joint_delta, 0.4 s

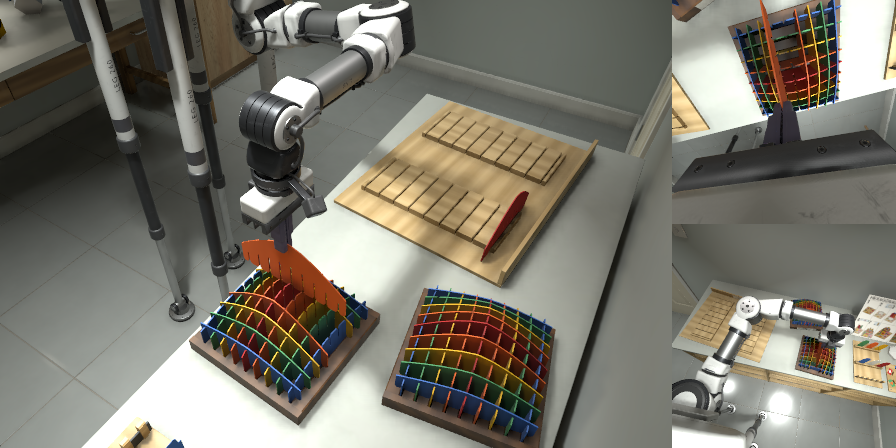R joints 7 105 90 86 75 92 91, 598 -438 1038, 0 0 -100, -7 -100 0, 1. Torso joints 670. Base. Camera 965 -888 1631, -37 62 -69, 85 52 1

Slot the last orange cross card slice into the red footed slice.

R500473525514525473493499 B500500500
